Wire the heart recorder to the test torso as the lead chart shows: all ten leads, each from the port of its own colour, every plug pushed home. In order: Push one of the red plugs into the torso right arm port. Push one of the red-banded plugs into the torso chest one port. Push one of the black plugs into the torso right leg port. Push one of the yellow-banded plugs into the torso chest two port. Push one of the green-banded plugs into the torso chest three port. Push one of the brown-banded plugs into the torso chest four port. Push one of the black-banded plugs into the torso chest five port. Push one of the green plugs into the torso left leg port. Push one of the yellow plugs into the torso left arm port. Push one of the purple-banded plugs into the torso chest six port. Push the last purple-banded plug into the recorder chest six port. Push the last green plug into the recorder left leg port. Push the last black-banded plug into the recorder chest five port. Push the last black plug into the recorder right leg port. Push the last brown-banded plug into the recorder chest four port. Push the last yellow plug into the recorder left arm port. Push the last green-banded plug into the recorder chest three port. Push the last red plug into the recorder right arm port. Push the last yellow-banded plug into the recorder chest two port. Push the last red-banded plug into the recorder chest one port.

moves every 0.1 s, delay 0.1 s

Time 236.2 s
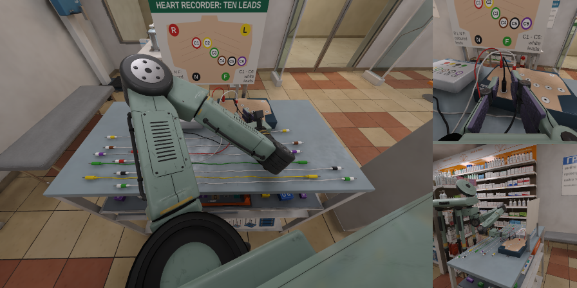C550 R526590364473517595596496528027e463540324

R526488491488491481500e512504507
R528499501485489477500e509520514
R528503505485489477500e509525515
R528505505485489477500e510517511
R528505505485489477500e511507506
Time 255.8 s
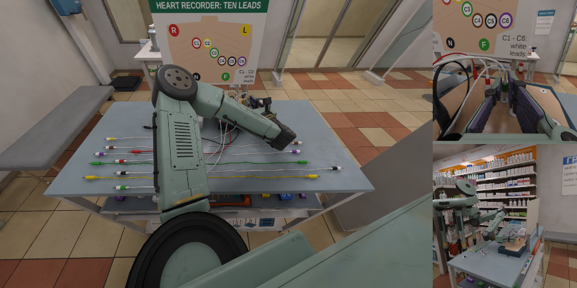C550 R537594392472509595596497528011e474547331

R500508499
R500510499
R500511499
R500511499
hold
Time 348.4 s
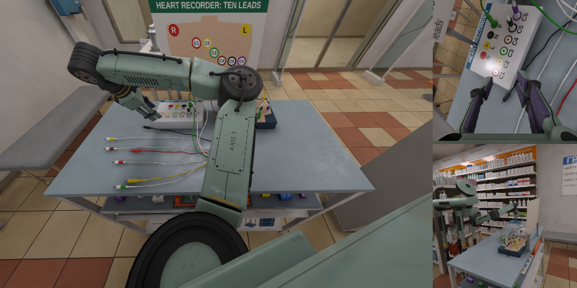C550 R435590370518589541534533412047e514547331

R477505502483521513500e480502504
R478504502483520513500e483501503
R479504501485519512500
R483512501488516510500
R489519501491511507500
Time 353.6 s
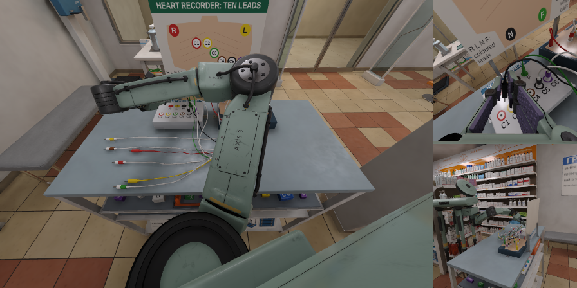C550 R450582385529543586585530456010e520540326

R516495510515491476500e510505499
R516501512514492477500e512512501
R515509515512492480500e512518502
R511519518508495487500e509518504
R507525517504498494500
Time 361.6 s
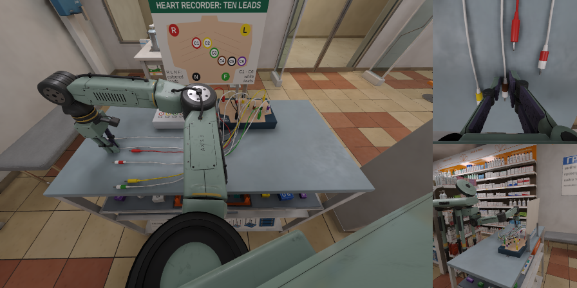C550 R398612340500600500505500400017e488561336

hold
hold
hold
hold
hold
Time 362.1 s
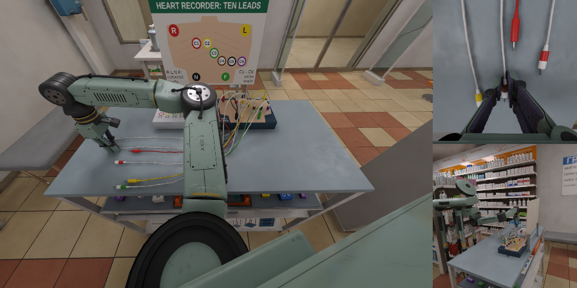C550 R398612340500600500505500400011e488560336

R500491501
R501477501
R504458502502498498500e498476494
R509447505506495496500e497467491
R519455510512489492500e502467490
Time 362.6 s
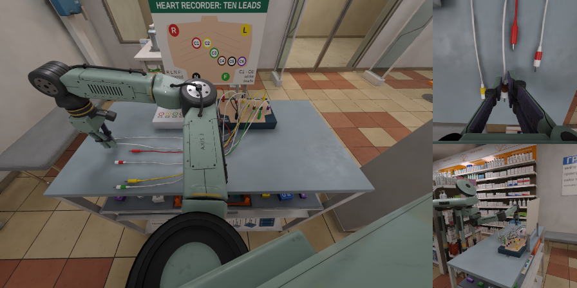C550 R399602341501600501506501400010e488555335

R529472516517483488500e510470490
R533486519520481486500
R533492519521481486500
R533494520521481485500
R533495520520482484500e522481490
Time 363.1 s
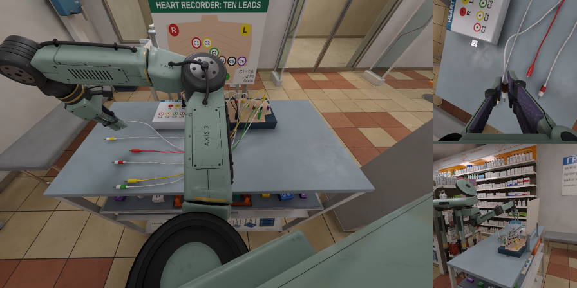C550 R413587349515593535537527411010e494540330

R533495519519483483500e521482490
R534494519519484481500e521494495
R534493519519486480500e520496495
R533494519518487479500e519497495
R534493519518488477500e518496495
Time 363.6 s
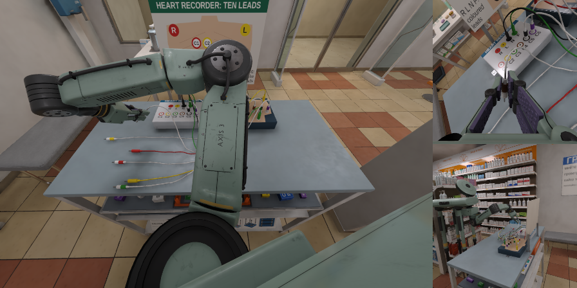C550 R432584360524566571573536442010e506534326

R534494519518490477500e517499496
R532494518518491477500e517500496
R532495519518491476500e520506497
R532499521517492477500e523515500
R529507523516493479500e524521503
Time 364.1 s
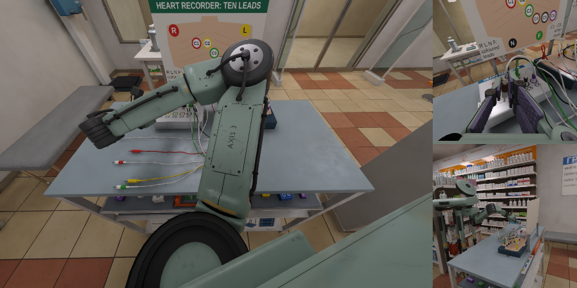C550 R450581371528525593594514468010e517534324

R521518522511495486500e515519504
R512526519505498494500
R505522514
R502513508
R501506503
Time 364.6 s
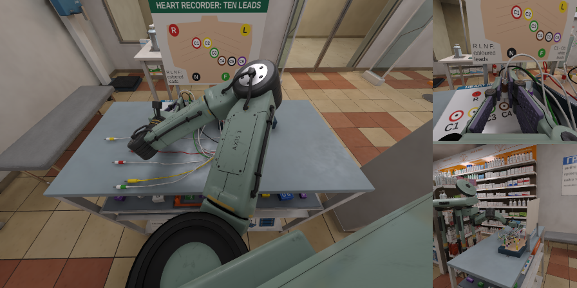C550 R460590381524504597597498476010e524543326

R500502501
hold
hold
R500500500
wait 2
R500501500
R500503500
R500505500501500499500
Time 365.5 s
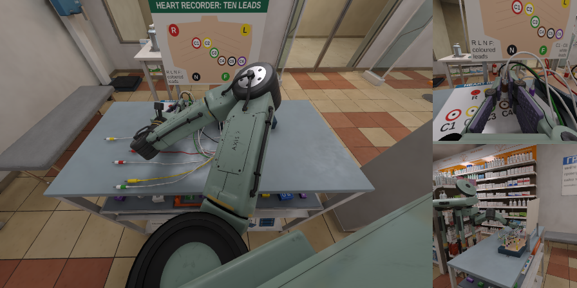C550 R460591382524504597597498476010e524544327

R500505500
R500504500500500500500
R500504500
R500504500
R500504500
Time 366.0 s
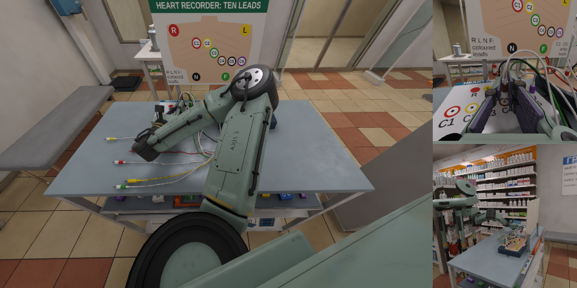C550 R460594382524503597597498476010e523546328

hold
hold
hold
R500502500496500501500
R499503500493500502500
R499505499492500502500
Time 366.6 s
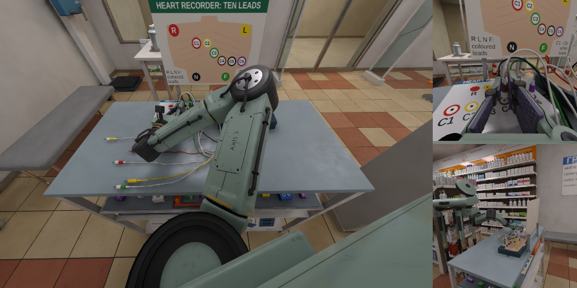C550 R460594382524505597597498476010e523546328

R499507498492500502500
R499507499494499501500
R499509499496499501500
R499511499
R499512499
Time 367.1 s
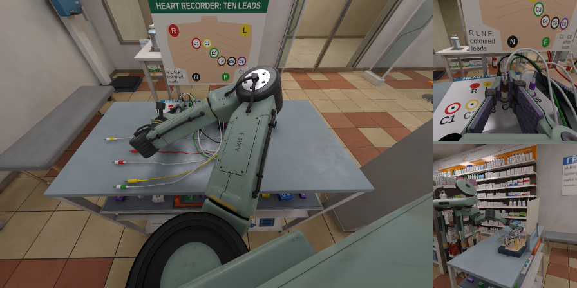C550 R460595383524513596597498476010e525546327

R499511499
hold
hold
R500504500
R500501500497500500510
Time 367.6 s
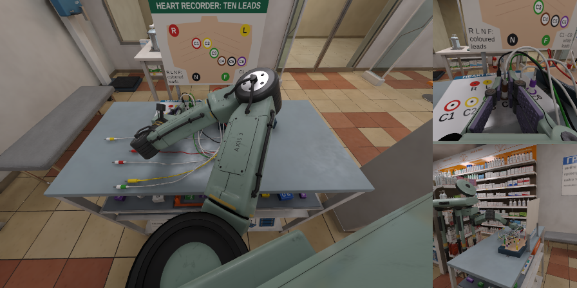C550 R460596382524513596597498476010e525547327

R500500500498500500508
hold
hold
R500499498
R498498491
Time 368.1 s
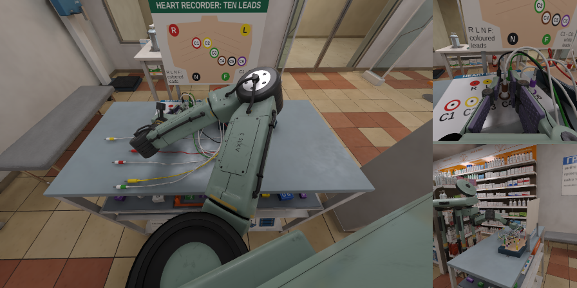C550 R460596382524515596597498476019e526546327

R495494482
R491481471499500501500
R489469463497502504529
R487474461492505511500e489484497
R485487461487509518500e483479497
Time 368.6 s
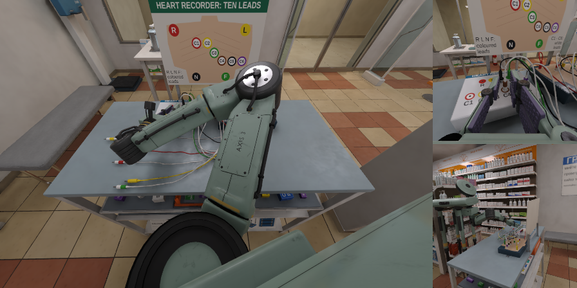C550 R456587368525520595597502474023e524544326

R485498464485510521500e485485498
R485503466484511522500e488495501
R485505467484511523500e492503504
R484505467484512523500e493508506
R484506466483513522500e493503503
